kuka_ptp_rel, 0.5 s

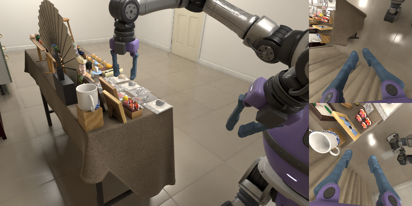R joints -27 116 18 87 109 -83 -32, 445 -558 242, -4 -8 -100, -62 78 -4, 45. L joints 97 9 -86 91 108 -66 111, 414 -127 260, -11 -51 -86, -53 76 -38, 13. Torso joints 180. Camera 789 49 511, -55 -68 -48, -80 60 5

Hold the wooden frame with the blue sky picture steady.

R: PTP_REL {A1 -7.80, A2 -1.26, A3 1.02, A4 -5.28, A5 -4.46, A6 4.02, A7 -30.60}
L: PTP_REL {A1 -14.94, A2 3.83, A3 0.38, A4 4.69, A5 -2.77, A6 20.98, A7 12.61}
